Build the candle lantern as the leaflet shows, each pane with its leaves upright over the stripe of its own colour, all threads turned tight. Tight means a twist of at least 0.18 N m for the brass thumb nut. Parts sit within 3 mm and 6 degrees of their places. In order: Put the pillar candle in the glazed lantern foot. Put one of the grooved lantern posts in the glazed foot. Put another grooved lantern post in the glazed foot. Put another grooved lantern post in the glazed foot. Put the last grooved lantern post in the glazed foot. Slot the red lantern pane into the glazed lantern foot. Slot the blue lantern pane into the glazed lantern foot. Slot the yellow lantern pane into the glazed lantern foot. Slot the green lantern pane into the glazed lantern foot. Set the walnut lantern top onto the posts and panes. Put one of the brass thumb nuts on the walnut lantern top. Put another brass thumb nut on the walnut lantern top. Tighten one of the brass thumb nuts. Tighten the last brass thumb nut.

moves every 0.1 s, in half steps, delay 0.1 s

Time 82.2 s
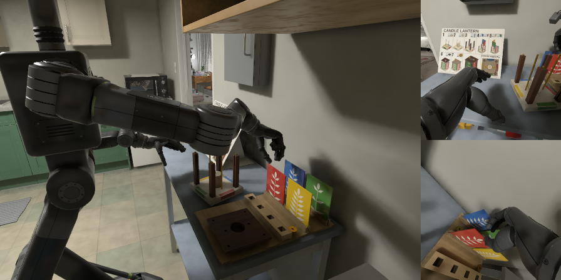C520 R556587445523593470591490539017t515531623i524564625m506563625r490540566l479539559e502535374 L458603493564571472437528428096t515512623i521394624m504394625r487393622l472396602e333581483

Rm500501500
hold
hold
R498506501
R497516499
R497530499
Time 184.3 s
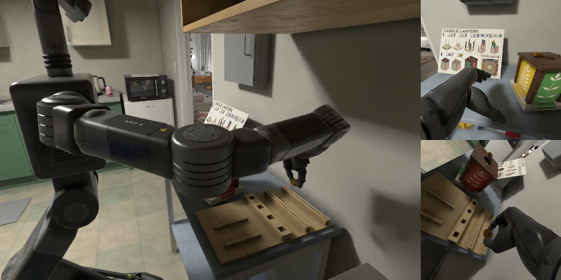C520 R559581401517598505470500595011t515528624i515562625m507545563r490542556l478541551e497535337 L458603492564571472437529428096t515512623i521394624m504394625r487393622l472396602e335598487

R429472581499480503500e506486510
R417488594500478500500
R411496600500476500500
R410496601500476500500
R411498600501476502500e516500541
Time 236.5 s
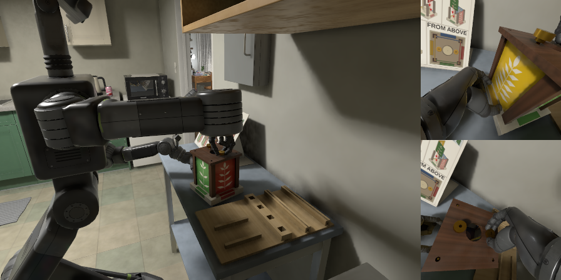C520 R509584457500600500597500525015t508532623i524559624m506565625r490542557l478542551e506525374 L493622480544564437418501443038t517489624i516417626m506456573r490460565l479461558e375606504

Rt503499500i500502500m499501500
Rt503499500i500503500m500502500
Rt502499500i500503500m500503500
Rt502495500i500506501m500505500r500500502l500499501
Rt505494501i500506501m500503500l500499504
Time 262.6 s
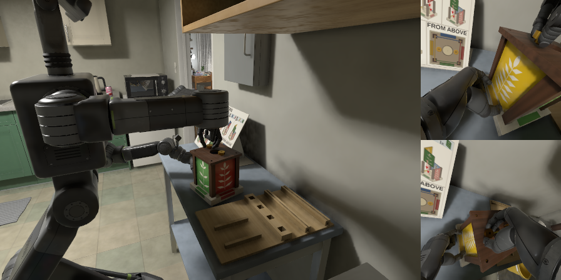C520 R498583473500600500600500496022t515528624i523565625m506565625r490543557l478542551e501529400 L494622480544564437418501443038t517490624i516417626m506456573r490460565l479461558e375605503

R501498497500384500500t500495500i500505500m500505500r500498502l500499501
R500496500500380500500t500496500r500498504l501498505
R502496499503386501500t500498500r500497505l501497505e508496411
R501496497503398501500r500499506l500499504
R501498497503406501500l500500503
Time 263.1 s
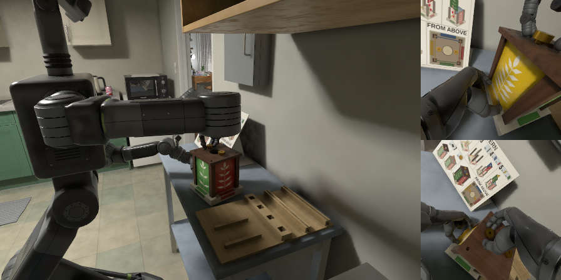C520 R498583472500600499560501580032t515523624i524570625m506570626r490540560l478540555e506527377 L493622480544564437418501443038t517490624i516417626m506456573r490460565l479461558e374605504

R500498500503412501500r500501503l500500503
R503496501503416501500r500500502
R504496503503418501500r500500502
R501498502501414502500l501500501e498554522
R501500502500408500500e494580547
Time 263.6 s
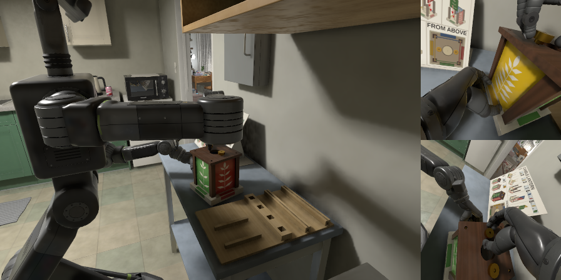C520 R498583472500600500487500599032t515523624i524570625m506570626r490540566l478540559e506529371 L493622480544564437418501443038t517490624i516417626m506456573r490460565l479461558e375605504

R500500500500402500500l501499501
R500500500500392500500
R500498500500386500500t500504500i500495500m500495500
R500500500500382500500
R500498500500390500500t500504500i500495500m500494500
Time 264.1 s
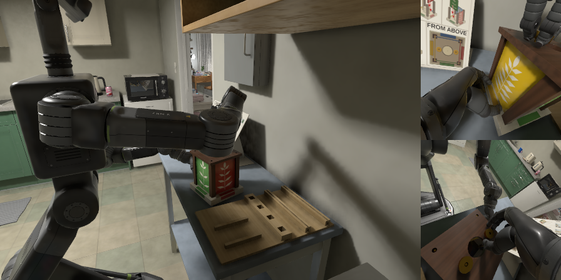C520 R498583472500600500415500553031t515524624i524569625m506569626r490540566l479539560e503541389 L494622480544564437418501443038t517490624i516417626m506456573r490460565l479461558e375605504

R500498500499412498500t500503500i500496500
R499498498499442498500t500499500i500499500m500499500
R501498497498472497500t500505499i500498499m500498499r500500499l500500499
Rt500512497i499496498m500495497r500500497l500500497
Rt500515496i499494498m500494497l501500497
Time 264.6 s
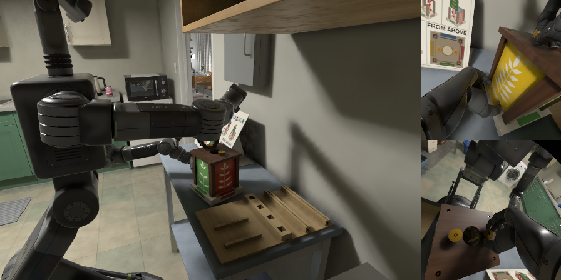C520 R498583472498600500400499491023t516526624i524564625m506564626r490540566l479539560e498538407 L494622480544564437418501443038t517490624i516417626m506456573r490460565l479461558e375605504

Rr500500497
R499498498500502500500t501514496i499494498m500494498r500500497l501501497
R499498498500536500500r500500497e514502464
R499498498502578499500r500500497l500500498
R499498498502606499500i500495499r500500497l500500498
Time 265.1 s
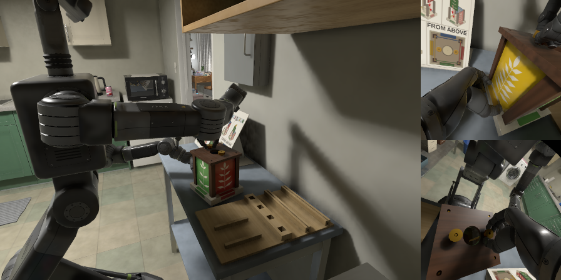C520 R498583472500600499400500498018t516529624i523562624m506562624r490540561l479540555e498538405 L494622480544564437418501443038t517490624i516417626m506456573r490460565l479461558e375605504

R501498497502616499500t501513497m500495498l500500498e529516383
R501498497500614500500
R499498498501612502500t501511497r500501498l500501499
R499498498503604501500t501509498i499496499l500501499
R499498498503596501500t501508498m499495499e505474440
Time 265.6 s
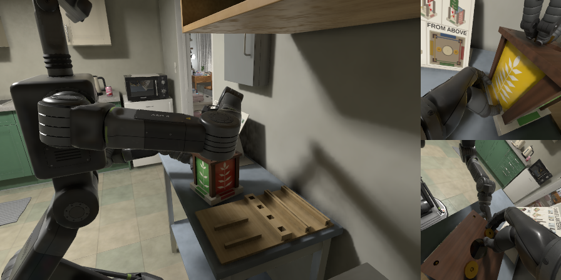C520 R498583472500600499441501581018t515529624i524562625m507563625r490540558l479540552e505541379 L493622480544564437418501443038t517490624i516417626m506456573r490460565l479461558e375605504

R499498498500590500500t501507498i499497499m499496499r499501499l500501499
R502498499500590500500e501486481
R502498499500592500500t502505499i499498500r500502499
R502498499500594500500
R502500499499600498500t502505499
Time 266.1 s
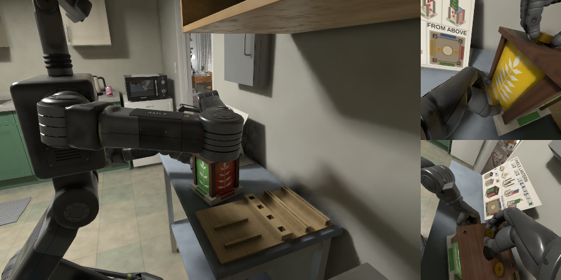C520 R498583472499600500518500598019t515530624i523562625m506564625r490541557l478541551e505537371 L493622480544564437418501443038t517490624i516417626m506456573r490460565l479461558e375605504

R502500499499606498500i500497499
R502500499499612498500t500504499r499501500
R501498497497618499500e486506602
R501500497498620501500t500503499l500500501e481484609
R501500497497614499500i499498500m500497499e478454604
